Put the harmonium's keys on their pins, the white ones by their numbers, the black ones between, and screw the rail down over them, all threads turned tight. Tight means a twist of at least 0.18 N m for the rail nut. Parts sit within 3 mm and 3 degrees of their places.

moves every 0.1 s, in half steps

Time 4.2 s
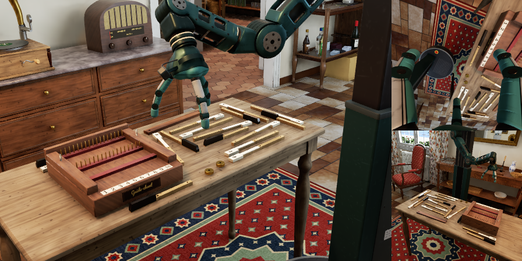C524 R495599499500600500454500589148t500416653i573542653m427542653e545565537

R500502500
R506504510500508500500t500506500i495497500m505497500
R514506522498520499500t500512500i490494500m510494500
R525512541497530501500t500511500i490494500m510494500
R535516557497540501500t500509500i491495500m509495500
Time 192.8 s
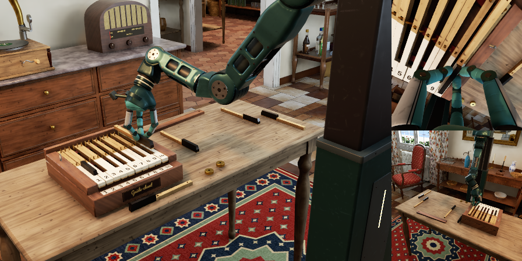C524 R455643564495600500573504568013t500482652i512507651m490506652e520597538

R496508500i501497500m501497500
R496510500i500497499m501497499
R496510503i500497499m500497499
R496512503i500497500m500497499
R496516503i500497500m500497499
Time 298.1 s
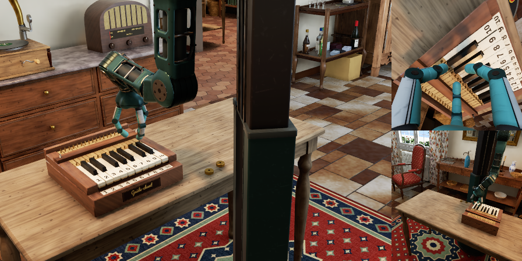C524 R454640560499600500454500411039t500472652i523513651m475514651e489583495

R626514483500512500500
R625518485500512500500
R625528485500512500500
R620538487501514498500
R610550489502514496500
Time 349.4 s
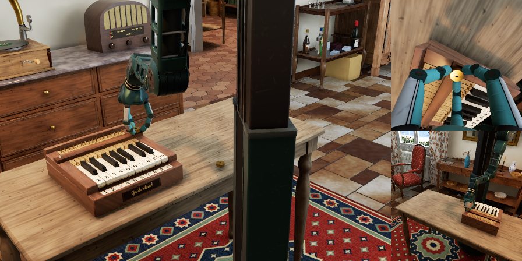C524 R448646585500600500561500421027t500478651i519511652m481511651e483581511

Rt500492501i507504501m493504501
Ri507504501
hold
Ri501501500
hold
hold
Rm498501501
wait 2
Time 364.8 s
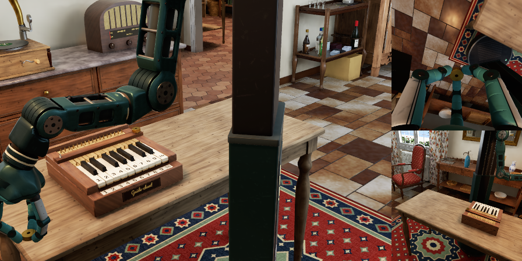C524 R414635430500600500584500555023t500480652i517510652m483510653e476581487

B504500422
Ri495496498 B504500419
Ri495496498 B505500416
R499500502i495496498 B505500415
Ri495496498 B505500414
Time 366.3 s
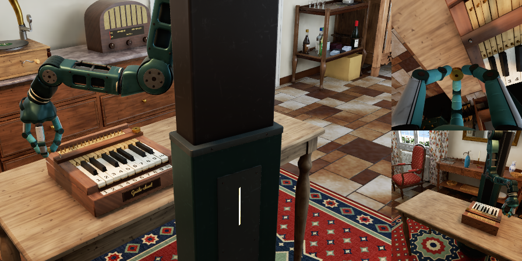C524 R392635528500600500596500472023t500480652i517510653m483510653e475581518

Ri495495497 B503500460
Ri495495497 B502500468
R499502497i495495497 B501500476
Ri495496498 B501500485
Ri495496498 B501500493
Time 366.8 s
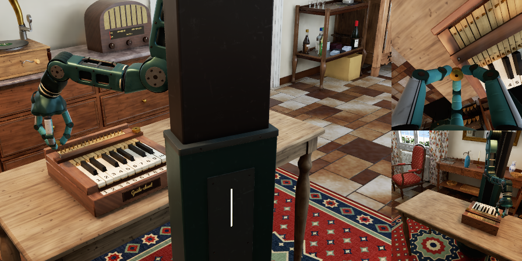C524 R395635539500600500593500463023t500480652i517510653m483510653e477581521

Rt500504499i495496498
Ri495495497
Ri495495497
Ri495495497
Rt500505498i495496498
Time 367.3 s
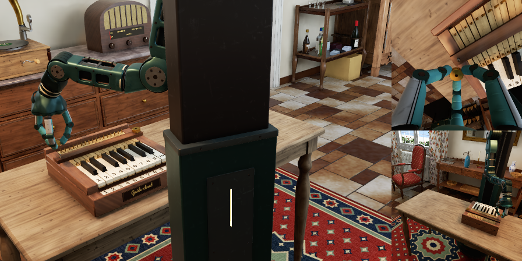C524 R395635539500600500593500463023t500480653i517510652m483510653e477581521

Ri495496498
Ri495495498
Ri495495497
Ri495495497
Ri495495497
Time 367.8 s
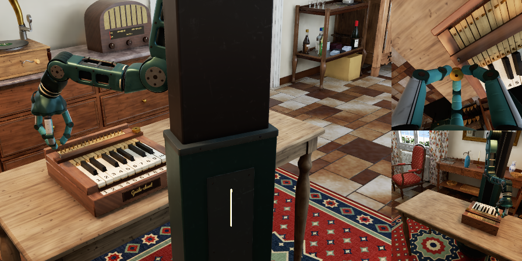C524 R395635539500600500593500463023t500480653i517510652m483510653e477581521

R500504504i495495497
R504508515498504499500i495495498
R506512521i495495498
R505518513i495495498
R502518505i495495497
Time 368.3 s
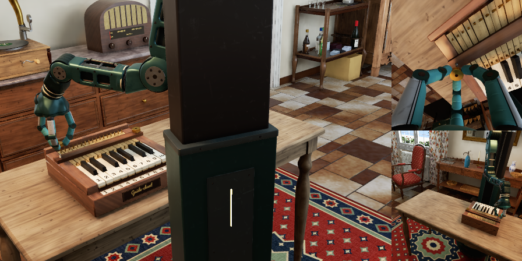C524 R396638542500600499592500461023t500480653i517510653m483510653e477581522

R500512500i495495497
Ri495495497
Ri495495497
Ri495495497
R499504502500502500500i495495497
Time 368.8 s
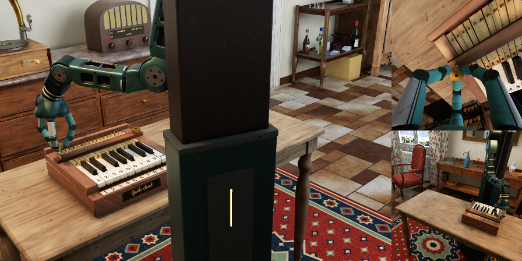C524 R396639542500600499592500461023t500480653i517510652m483510653e477581522

R499508502i495495497
R499512502i495495498
R500518500i496495498
R500522500i495495498m506497497
R500518500i495495497
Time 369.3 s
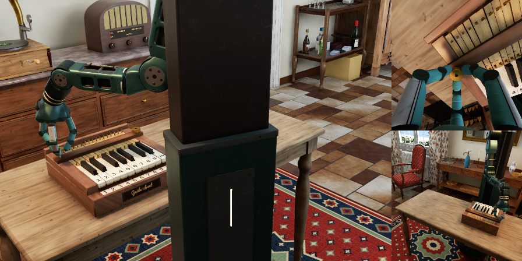C524 R396642542500600499592500460023t500480653i517510653m483510652e477581522

R498510499i495495497
R500508500i495495497
R500510500i495495497
R500512500i495495498
R500510500i496495498
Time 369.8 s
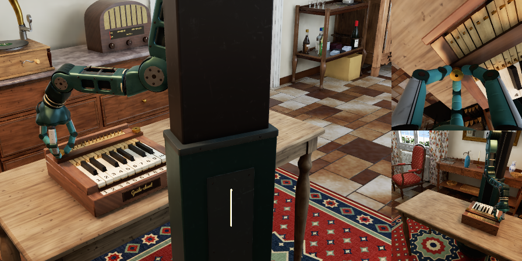C524 R396644542500600499592500460023t500480653i517510652m483510652e476581522

Ri495495498
Ri495495497
Ri495495497
Ri495495497
R500502500500510500500t500506497i493494496m508495496
R500502500500532500500i493493496m509495496
R500502500500556500500t500507497i493493496
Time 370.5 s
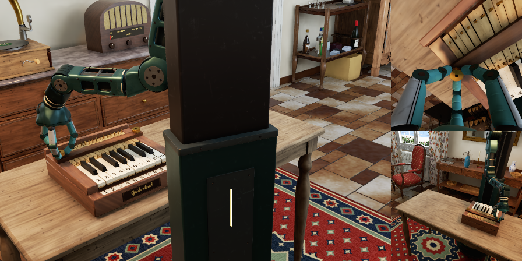C524 R396645542500600499589500455022t500481652i517510652m483510652e476581522

R500502500500580500500i493494497
R500502500501596498500i493494497
R498502499501608498500i493494497
R498502499503612499500i493494496
R498502499503612499500i493494496
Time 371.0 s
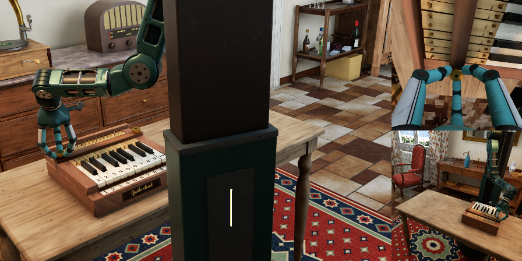C524 R396645542500600499520500402022t500481652i517510652m483510652e465578520

R498502499500612500500t500506498i493494496
R498502499500614500500i493494496
R498502499500614500500i493494496
R498502499499614502500i493494497
R499502502497614501500i493494496
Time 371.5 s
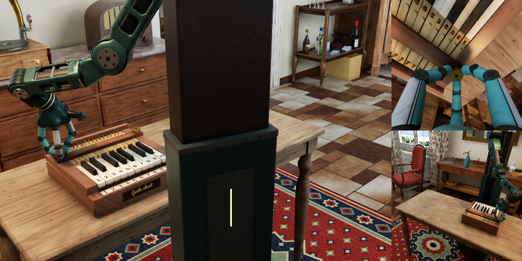C524 R396645542499600501426500432022t500480652i517510652m483510652e446568523

R499500502497612501500i493494496
R499502502497612501500i493493496
R499502502497614501500i493493496
R499502502497614501500i493493496
R499502502497614501500i493493496
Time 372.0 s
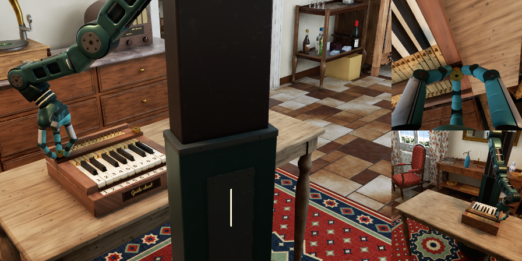C524 R396645542499600501404498528022t500481652i517510652m483510652e438561532

R499502502497614501500i493493496
R499502502496614503500i493493496
R500502500496614503500i493493496
R500502500497614501500i492493496
R500502500497614501500i492493496
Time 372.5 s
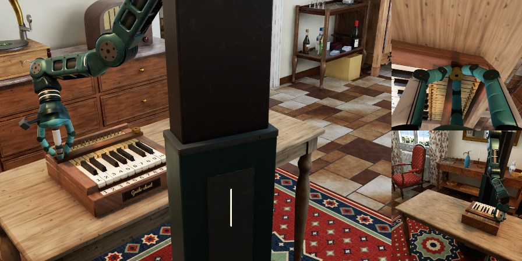C524 R396645542500600501464499593022t500481653i517510652m483510652e450569536

R500502500499614502500i493493496
R500502500499614502500i493493496
R500502500501616503500i493493496
R500502500501616503500i493493496
R501502498501614503500i493493496
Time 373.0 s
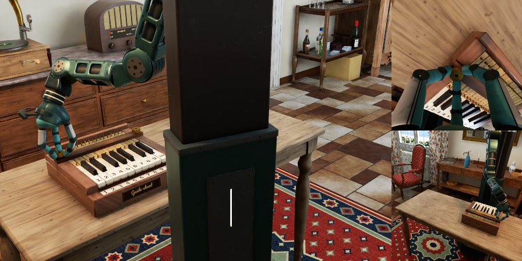C524 R396645542502600500569499572022t500480653i517510652m483510652e468578530

R501502498501612503500i493493496
R500502500501606503500i493493496
R501502498501598503500i493493496
R500502500503568504500i493493496
R500502500501532503500i493493496
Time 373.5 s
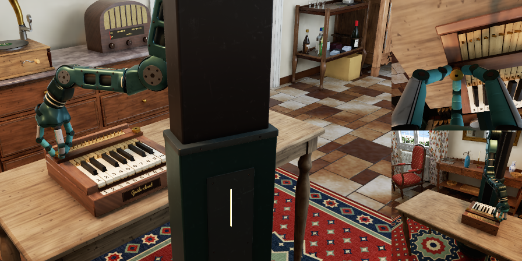C524 R396645542501600499600499494022t500480653i517510652m483510652e476581524

R500502500502508501500t500507497i493493496
Ri493493496
Ri493493496
Rt500506498i494494497m508495497
Rt500503499i497497499m503498499
R500502500499496502500t500499500i501500500m499500500
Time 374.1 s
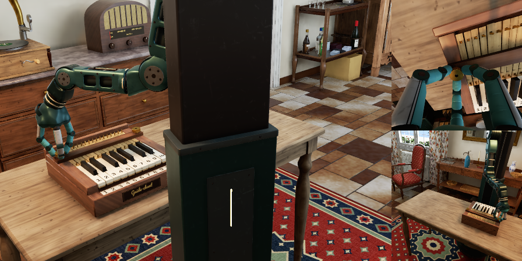C524 R396645542500600500600500491023t500480653i517510652m483510653e477581523

R498502499499484502500
R500502500500468500500t500498500i501501500m499501500
R500500500500442500500t500498500i502501500m498501500
R500500500500416500500t500496500i503502500m496502500
R499498502500398500500
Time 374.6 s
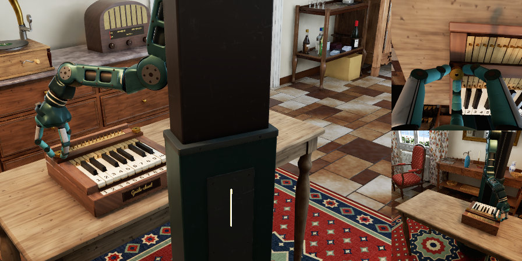C524 R396645541500600500595500531029t500477653i520511653m481511653e475581525

R498496504500390500500
R497498501499386502500
R497500501499386502500
R499500502500386500500
R499502502500386500500
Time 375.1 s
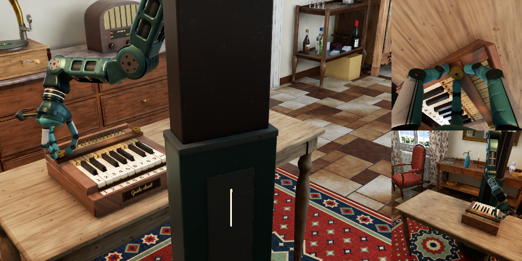C524 R396644542499600501523500597034t500475653i522512653m478513653e460574533

R498502499500386500500
R498502499500386500500
R498502499502386501500
R500502500502386501500
R501502498502386501500
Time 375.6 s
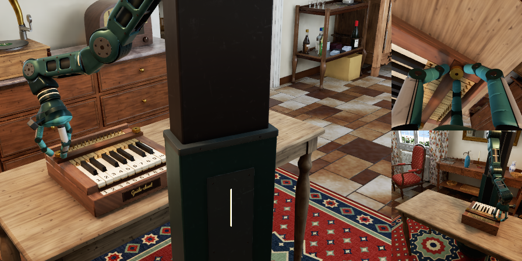C524 R396644542498600501428498569034t500475653i522512653m478513653e443564535

R499500497503386499500
R498502499503386499500
R498502499501386498500
R500504500501386498500
R500504500503386499500
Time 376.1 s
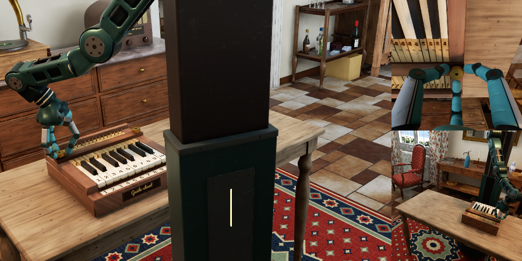C524 R396644542498600500402498482034t500475653i522512653m478513653e441564527

R500502500503388499500
R500502500501386498500
R500502500501386498500
R503504499500386500500
R503504499500386500500
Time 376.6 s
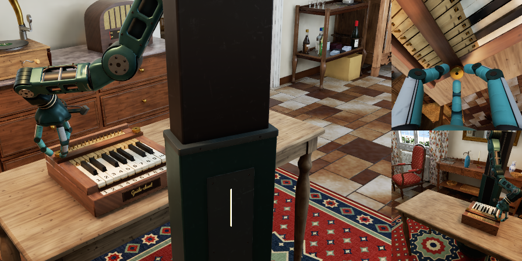C524 R396644542500600499475499403034t500475653i522512653m478513653e456574521

R502504501500386500500
R502504501500386500500
R502506501499386502500
R500506500499390502500
R500506500499398502500
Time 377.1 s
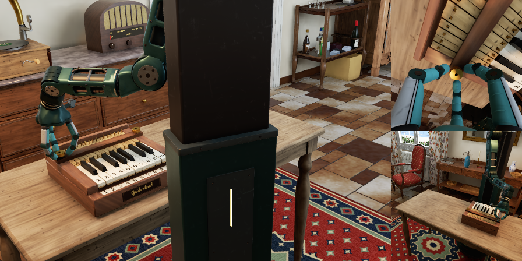C524 R396644541501600499570499429034t500475653i522512653m478513653e473580521

R499506502501412503500
R498504504501448503500
hold
R500502500500496500500
hold
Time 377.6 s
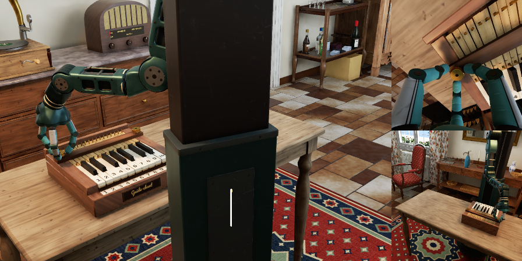C524 R396645542500600500593500463034t500475653i522512653m478513653e477581522

hold
R500504500500502500500t500504500i497498500m504498500
R502504501500508500500t500504498i496498498m504497498
R500504500500526500500t500512495i486492493m514492493
R501502498500550500500t500503500i497498500m503498500
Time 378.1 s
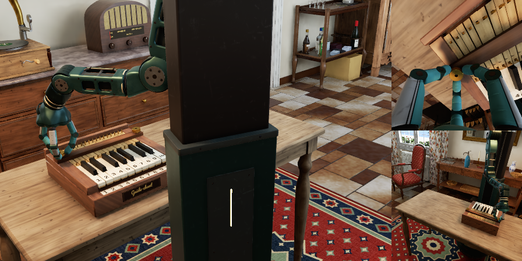C524 R396645542500600500590500456024t500479651i517510651m482510651e476581522

R500502500501574498500t500507498i493496497m509495496
R500502500501594498500t500513494i485492492m517490491
R500504500500606500500t500515493i483490490m519489489
R500502500500610500500t500515493m519489489
R500502500500612500500t500515493i483490490
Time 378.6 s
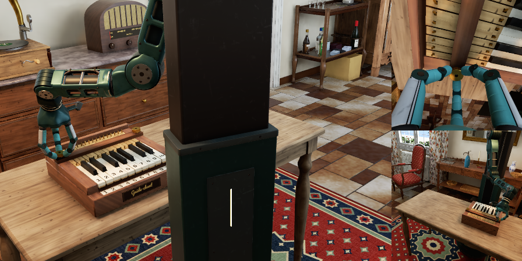C524 R396645542500600500537500407021t500481651i516509651m483510651e466578520

R500502500500614500500m520488489
R500502500500614500500t500514493m519489489
R500502500500614500500i484491491m518489489
R500502500500614500500t500513493m517490490
R500500500500612500500
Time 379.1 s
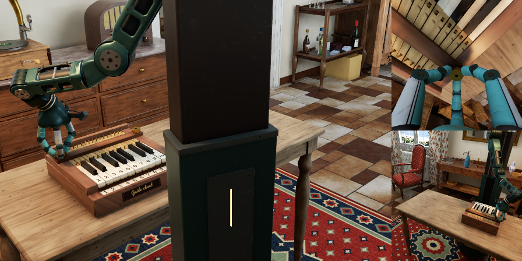C524 R396645542498600500431499427021t500481651i516509651m483510651e447569523

R500500500498612499500
R502500501497612501500
R502502501497612501500t500514493i483490490m519489489
R500502500498614499500
R500500500498614499500
